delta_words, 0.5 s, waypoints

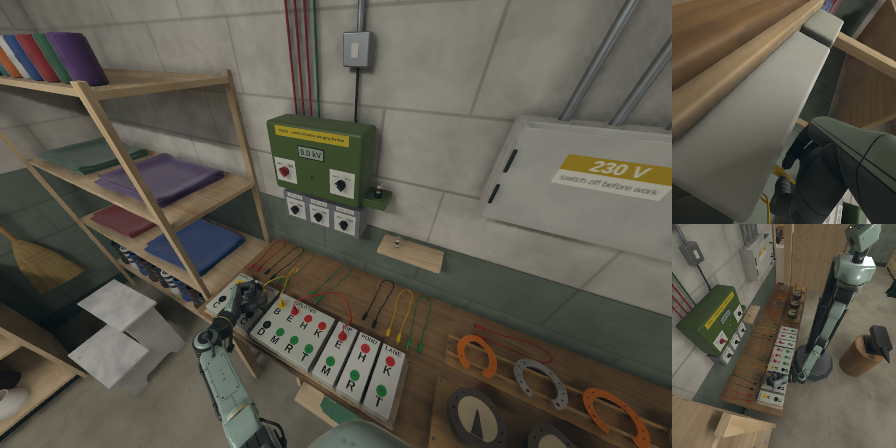R -280 751 538, 78 17 60, -61 0 79, 6, tips 22 38 129, 24 72 131, 8 54 76, -13 51 68. Base. Head -62 38. Camera 839, 0 62 79, 100 0 0

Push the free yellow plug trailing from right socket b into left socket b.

R up 10 near 1 tipaway 0 close 2t500502500i500501499m500498510r500498510 B500500500
